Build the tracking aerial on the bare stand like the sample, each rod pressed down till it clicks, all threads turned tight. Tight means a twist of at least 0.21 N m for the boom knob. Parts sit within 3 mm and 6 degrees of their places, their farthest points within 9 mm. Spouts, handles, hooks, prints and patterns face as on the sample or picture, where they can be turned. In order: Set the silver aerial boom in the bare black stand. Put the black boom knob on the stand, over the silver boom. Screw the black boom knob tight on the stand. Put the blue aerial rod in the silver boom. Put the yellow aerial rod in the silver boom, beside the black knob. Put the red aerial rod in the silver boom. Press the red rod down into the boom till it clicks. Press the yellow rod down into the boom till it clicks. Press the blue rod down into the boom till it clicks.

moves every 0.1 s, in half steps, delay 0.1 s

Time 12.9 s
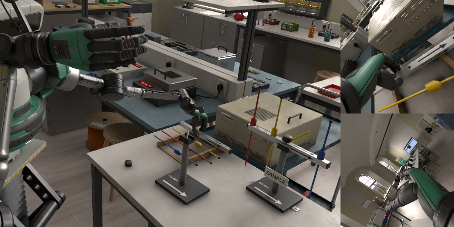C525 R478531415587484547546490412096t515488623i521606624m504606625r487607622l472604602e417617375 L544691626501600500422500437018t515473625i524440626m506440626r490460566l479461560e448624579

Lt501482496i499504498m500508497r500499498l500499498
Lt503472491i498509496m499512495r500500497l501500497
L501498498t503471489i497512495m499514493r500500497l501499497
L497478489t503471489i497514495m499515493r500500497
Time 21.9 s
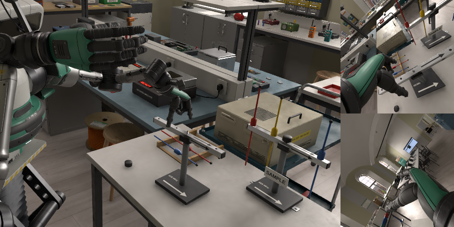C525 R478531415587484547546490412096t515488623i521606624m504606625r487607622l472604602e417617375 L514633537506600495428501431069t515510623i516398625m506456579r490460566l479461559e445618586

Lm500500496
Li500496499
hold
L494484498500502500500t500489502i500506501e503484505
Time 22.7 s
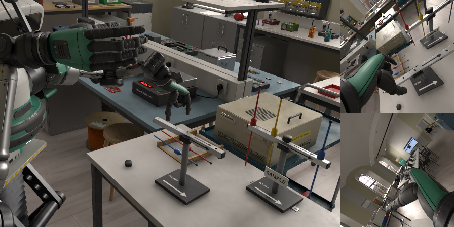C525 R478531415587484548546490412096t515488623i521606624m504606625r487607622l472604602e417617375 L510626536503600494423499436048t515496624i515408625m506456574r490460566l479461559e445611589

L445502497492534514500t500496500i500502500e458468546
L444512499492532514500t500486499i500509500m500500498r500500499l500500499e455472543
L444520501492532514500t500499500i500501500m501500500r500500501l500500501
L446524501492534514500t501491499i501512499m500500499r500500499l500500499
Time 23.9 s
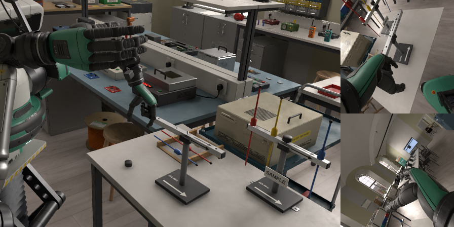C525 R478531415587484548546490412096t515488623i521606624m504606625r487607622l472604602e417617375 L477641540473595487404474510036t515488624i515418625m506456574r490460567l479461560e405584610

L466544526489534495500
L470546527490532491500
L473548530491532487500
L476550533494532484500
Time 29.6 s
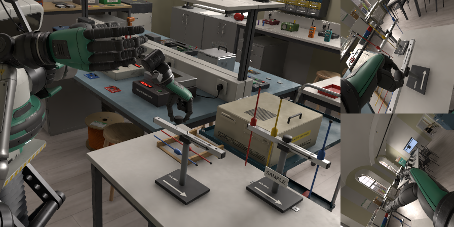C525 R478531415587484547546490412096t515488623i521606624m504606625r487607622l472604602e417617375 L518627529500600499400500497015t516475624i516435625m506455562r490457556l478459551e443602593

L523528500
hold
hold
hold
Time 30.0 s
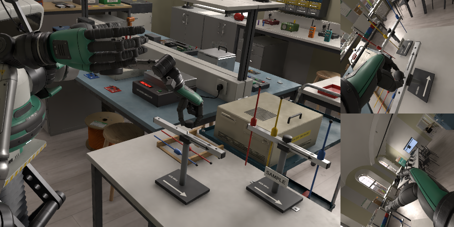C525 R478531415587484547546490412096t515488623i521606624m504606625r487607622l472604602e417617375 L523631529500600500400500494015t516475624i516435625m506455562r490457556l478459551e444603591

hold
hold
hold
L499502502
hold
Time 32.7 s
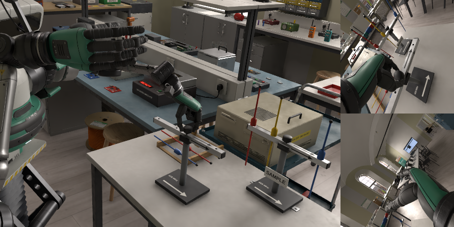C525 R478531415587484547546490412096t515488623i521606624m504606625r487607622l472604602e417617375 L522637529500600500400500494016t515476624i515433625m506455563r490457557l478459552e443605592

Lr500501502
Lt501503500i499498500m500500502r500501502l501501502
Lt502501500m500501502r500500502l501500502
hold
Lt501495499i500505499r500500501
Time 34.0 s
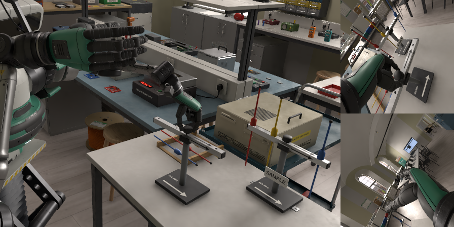C525 R478531415587484547546490412096t515488623i521606624m504606625r487607622l472604602e417617375 L522637528500600500400500494014t511475624i519435625m507456568r490458562l478460556e443605592

Lt498479496i503518494
Lt500478497i501518495
Li499518495
Lt496496500i504503500
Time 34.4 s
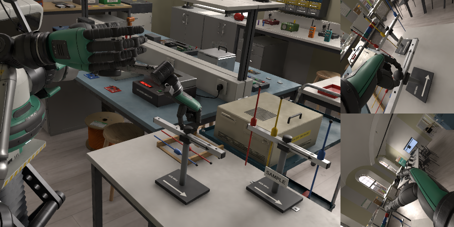C525 R478531415587484547546490412096t515488623i521606624m504606625r487607622l472604602e417617375 L522637528500600500400500494006t501470624i529441625m507456569r490458562l479460556e443605592

Lt496499500i504499500
Lt496501500i503496500
Lt500503500i501495500
L500500500t507507500i494492500
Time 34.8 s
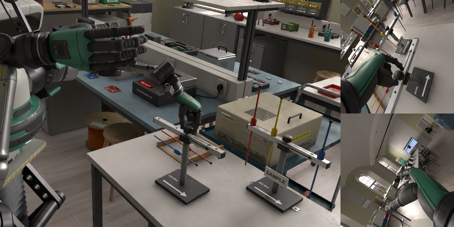C525 R478531415587484548546490412096t515488623i521606624m504606625r487607622l472604602e417617375 L522637529500600500400500494008t497471624i533438625m507456569r490458562l479460556e443605592

Lt515509500i486492500
Lt517507499i483494500
Lt512501499i488500500
Lt506492498i496508498
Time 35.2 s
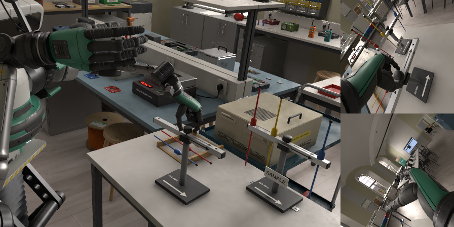C525 R478531415587484547546490412096t515488623i521606624m504606625r487607622l472604602e417617375 L522637529500600500400500494020t515478624i516430625m507456569r490458562l479460556e443605592

Lt502484497i501516497
Lt501482496i502517496
Lt497484497i502517496
Lt497484496i504517495
Lt497483496
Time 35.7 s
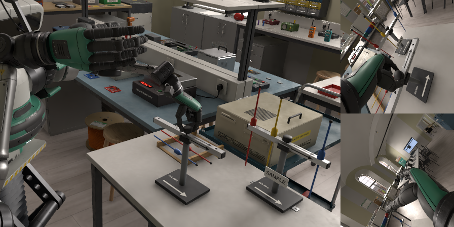C525 R478531415587484547546490412096t515488623i521606624m504606625r487607622l472604602e417617375 L522637529500600500400500494015t515475624i515434625m507456569r490458562l479460556e443605592

Lt497482496i505517494
Lt497481496i504518494
Lt498479496i504518494
Lt500478497i502518495
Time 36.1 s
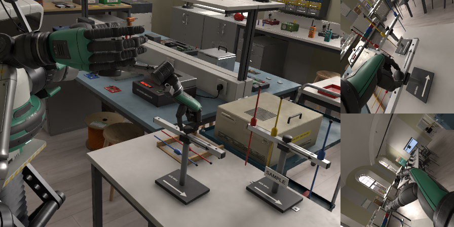C525 R478531415587484547546490412096t515488623i521606624m504606625r487607622l472604602e417617375 L522637529500600500400500494013t508474624i523436625m507456569r490458562l479460556e443605592

Lt502479497i499518495
Lt504480497i496517495
Lt496498500i503500500
Lt495501500i504497500
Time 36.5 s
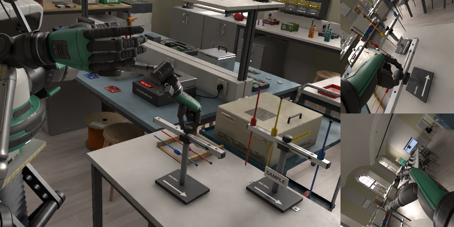C525 R478531415587484547546490412096t515488623i521606624m504606625r487607622l472604602e417617375 L522637528500600500400500494005t500469624i530442625m507456569r490458562l479460556e443605592

Lt497503500i503496500
Lt504506500i497493500
Lt512509500i489491500
Lt518508500i484492500
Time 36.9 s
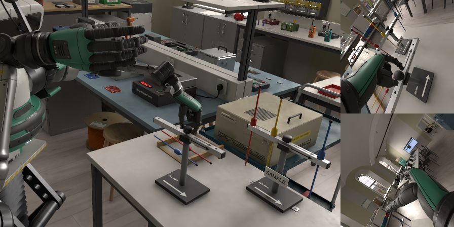C525 R478531415587484548546490412096t515488623i521606624m504606625r487607622l472604602e417617375 L523637529500600500400500494012t500473625i531435625m507456569r490458562l479460556e443605592

Lt515504499i486497500
Lt509496499i493505499
Lt503487497i499514497
Lt501482496i502518496
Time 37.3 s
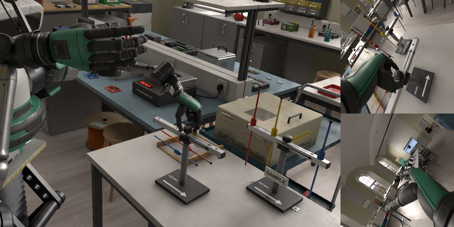C525 R478531415587484547546490412096t515488623i521606624m504606625r487607622l472604602e417617375 L522637529500600500400500494017t517477624i515433625m507456569r490458562l479460556e443605592

Lt497484496i503517496
Lt497484496
Lt497483496i504517495
Lt497482496i504517494
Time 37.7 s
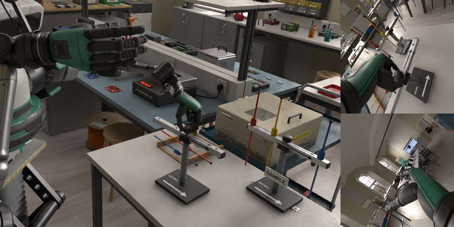C525 R478531415587484547546490412096t515488623i521606624m504606625r487607622l472604602e417617375 L522637529500600500400500494015t514475624i516435625m507456569r490458562l479460556e443605592

Lt497481496i504517494
Lt498480496i503518494
Lt499479497i502518495
Lt501478497i500518495
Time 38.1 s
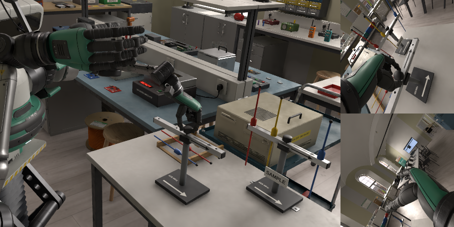C525 R478531415587484547546490412096t515488623i521606624m504606625r487607622l472604602e417617375 L522637528500600500400500494011t506473624i525437625m507456569r490458562l479460556e443605592

Lt503479497i497517495
Lt496497500i503501500
Lt496500500i504498500
Lt496501500i504497500
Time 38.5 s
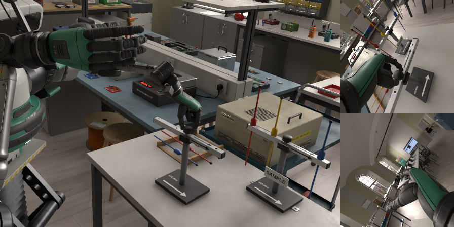C525 R478531415587484547546490412096t515488623i521606624m504606625r487607622l472604602e417617375 L522637528500600500400500494006t499470624i531441625m507456569r490458562l479460556e443605592

Lt501504500i500495500
Lt509507500i492492500
Lt516509500i485491500
Lt517506499i484494500
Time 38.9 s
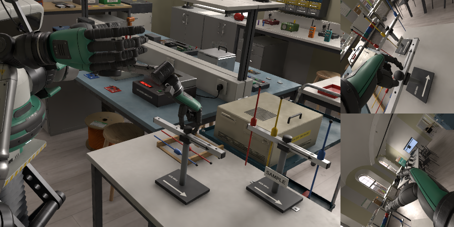C525 R478531415587484548546490412096t515488623i521606624m504606625r487607622l472604602e417617375 L523637529500600500400500494015t503475625i528434625m507456569r490458562l479460556e443605592

Lt511500499i490501499
Lt505490498i497510498
L500500500t501483497i501517497
Lt497483496i502517496
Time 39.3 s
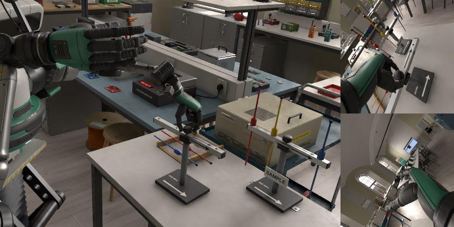C525 R478531415587484547546490412096t515488623i521606624m504606625r487607622l472604602e417617375 L522637529500600500400500494016t517476624i515434625m507456569r490458562l479460556e443605592

hold
Lt497484496i504517495
Lt497483496i505517495
Lt497482496i505517494
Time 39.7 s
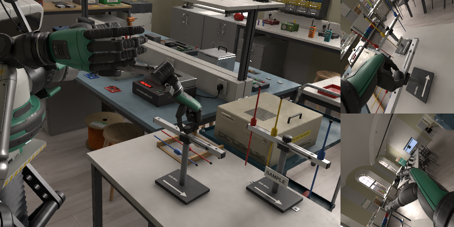C525 R478531415587484547546490412096t515488623i521606624m504606625r487607622l472604602e417617375 L522637528500600500400500494015t513475624i517435625m507456569r490458562l479460556e443605592

Lt497480496i504518494
Lt498479496i502518494
Lt500478497i500518495
Li499518495
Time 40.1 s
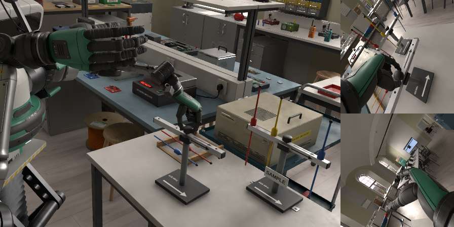C525 R478531415587484547546490412096t515488623i521606624m504606625r487607622l472604602e417617375 L522637528500600500400500494010t504472624i526438625m507456569r490458562l479460556e443605592

Lt497496500i505503500
Lt496499500i504500500
Lt496501500i503496500
Lt498502500i501496500
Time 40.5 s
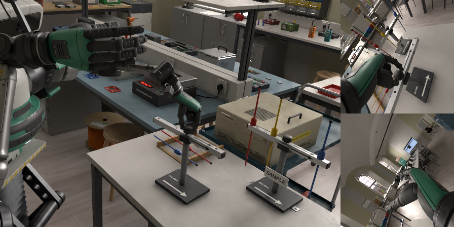C525 R478531415587484548546490412096t515488623i521606624m504606625r487607622l472604602e417617375 L522637529500600500400500494007t498470624i532441625m507456569r490458562l479460556e443605592

Lt505506500i495493500
Lt514509500i488492500
Lt518508500i483493500
Lt514503499i488498500
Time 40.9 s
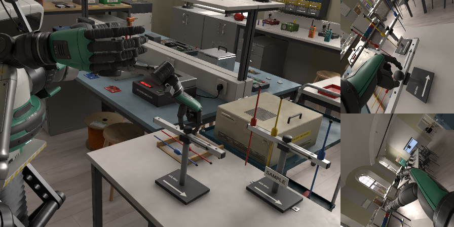C525 R478531415587484547546490412096t515488623i521606624m504606625r487607622l472604602e417617375 L522637529500600500400500494018t507477625i524432625m507456569r490458562l479460556e443605592

Lt507494499i494506499
Lt502485497i500515497
Lt501482496i502518496
Lt497484496
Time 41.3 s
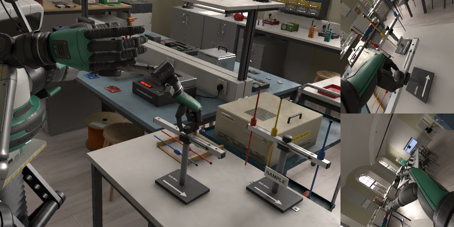C525 R478531415587484547546490412096t515488623i521606624m504606625r487607622l472604602e417617375 L522637529500600500400500494015t516475624i515434625m507456569r490458562l479460556e443605592

Lt497484496i504516495
Lt496483496i504517495
Lt497482496i505517494
Lt497481496i504517494
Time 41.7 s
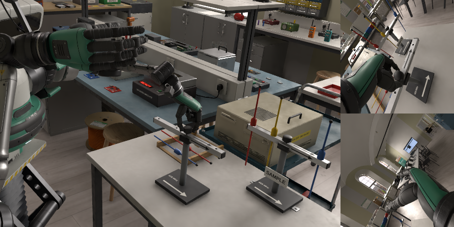C525 R478531415587484547546490412096t515488623i521606624m504606625r487607622l472604602e417617375 L522637529500600500400500494014t511475624i519435625m507456569r490458562l479460556e443605592

Lt498480496i503518494
Lt500479497i502518495
Lt502479497i500518495
Lt504479497i497517495
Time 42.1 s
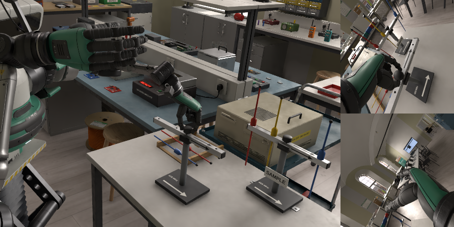C525 R478531415587484547546490412096t515488623i521606624m504606625r487607622l472604602e417617375 L522637529500600500400500494007t502471624i529440625m507456569r490458562l479460556e443605592

Lt497497500i503501500
Lt496501500i504497500
Lt497502500
Lt502505500i499494500
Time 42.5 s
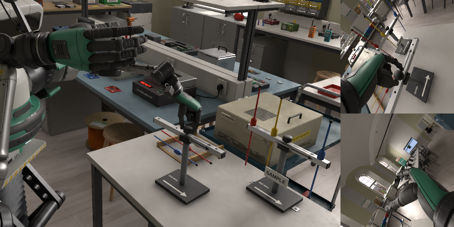C525 R478531415587484547546490412096t515488623i521606624m504606625r487607622l472604602e417617375 L522637529500600500400500494008t497471624i533439625m507456569r490458562l479460556e443605592

Lt510508500i490491500
Lt517508500i484492500
L498500499t516505500i485495500
Lt510498499i492503499
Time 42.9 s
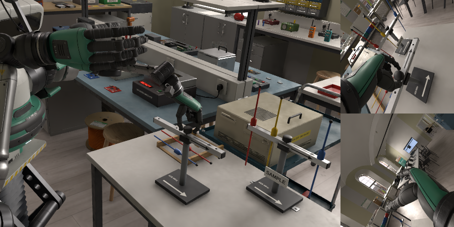C525 R478531415587484547546490412096t515488623i521606624m504606625r487607622l472604602e417617375 L522637529500600500400500494021t513479624i518430625m507456569r490458562l479460556e443605592

Lt504488498i498512498
Lt501482496i501518496
Lt497484496i503517496
hold
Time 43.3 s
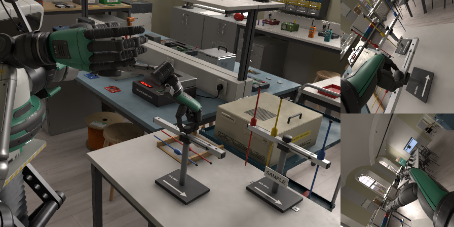C525 R478531415587484547546490412096t515488623i521606624m504606625r487607622l472604602e417617375 L522637529500600500400500494015t516475624i515434625m507456569r490458562l479460556e443605592

Lt497484496i504517495
Lt497483496i504517495
Lt497481496i504518494
Lt497480496i503518494
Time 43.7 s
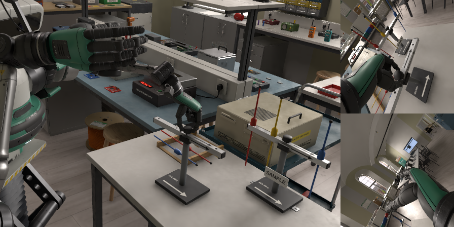C525 R478531415587484547546490412096t515488623i521606624m504606625r487607622l472604602e417617375 L522637529500600500400500494014t510474624i521435625m507456569r490458562l479460556e443605592

Lt499479496i502518494
Lt501479497i500518495
Lt503479497i498518495
Lt496496500i503502500
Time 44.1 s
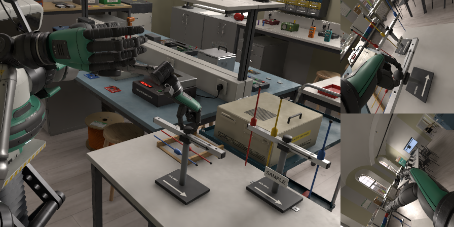C525 R478531415587484547546490412096t515488623i521606624m504606625r487607622l472604602e417617375 L522637528500600500400500494006t501470624i529441625m507456569r490458562l479460556e443605592

Lt496500500i504499500
Lt496501500i504497500
Lt500503500i501495500
Lt507507500i494492500
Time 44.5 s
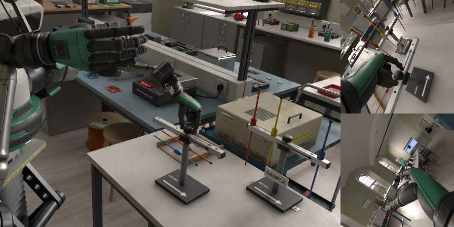C525 R478531415587484548546490412096t515488623i521606624m504606625r487607622l472604602e417617375 L522637529500600500400500494008t497471624i533438625m507456569r490458562l479460556e443605592

Lt515509500i486491500
Lt517507500i483494500
Lt512501499i488500499
Lt506492498i496509498
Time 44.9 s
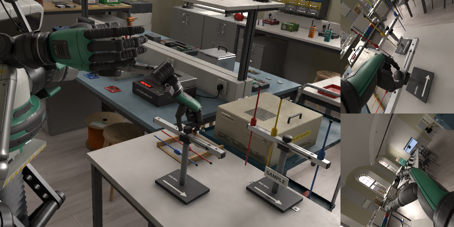C525 R478531415587484547546490412096t515488623i521606624m504606625r487607622l472604602e417617375 L522637529500600500400500494020t515478624i516430625m507456569r490458562l479460556e443605592

Lt502484497i501516497
Lt501483496i502518496
Lt497484497i503517496
Lt497484496
Lt496483496i504517495
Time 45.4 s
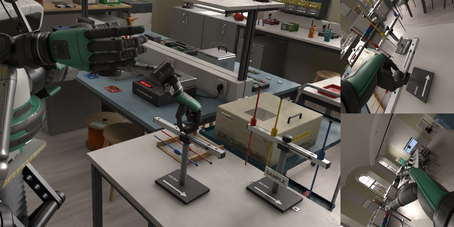C525 R478531415587484547546490412096t515488623i521606624m504606625r487607622l472604602e417617375 L522637529500600500400500494014t515475624i515434625m507456569r490458562l479460556e443605592

Lt497482496i505517495
Lt497481496i505518494
Lt498480496i503518494
Lt500479496i501519494
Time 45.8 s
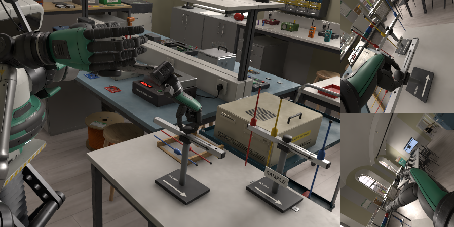C525 R478531415587484547546490412096t515488623i521606624m504606625r487607622l472604602e417617375 L522637529500600500400500494012t507473624i523436625m507456569r490458562l479460556e443605592

Lt502479497
Li497518495
Lt497498500i504501500
Lt496501500i504497500
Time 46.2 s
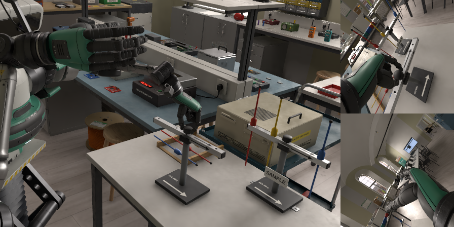C525 R478531415587484547546490412096t515488623i521606624m504606625r487607622l472604602e417617375 L522637528500600500400500494004t500468624i530442625m507456569r490458562l479460556e443605592

Lt498503500i503495500
Lt504506500i497493500
Lt512509500i489491500
Lt517508500i483493500
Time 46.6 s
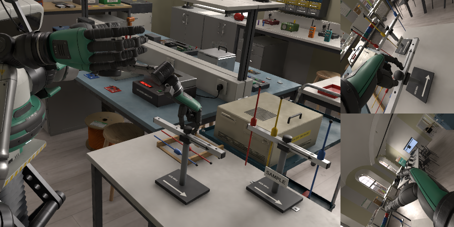C525 R478531415587484547546490412096t515488623i521606624m504606625r487607622l472604602e417617375 L522637529500600500400500494012t500473624i531435625m507456569r490458562l479460556e443605592

Lt515504500i486497500
Lt508496499i493505499
Lt503487498i499513498
Lt501482496i502518496
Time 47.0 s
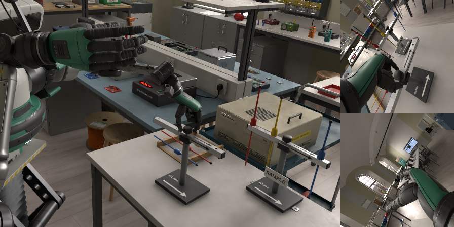C525 R478531415587484547546490412096t515488623i521606624m504606625r487607622l472604602e417617375 L522637529500600500400500494017t517476624i515432625m507456569r490458562l479460556e443605592

Lt497484497i503517496
Lt497484496i503517495
L500500500t497484496i504517495
Lt497483496i505517495
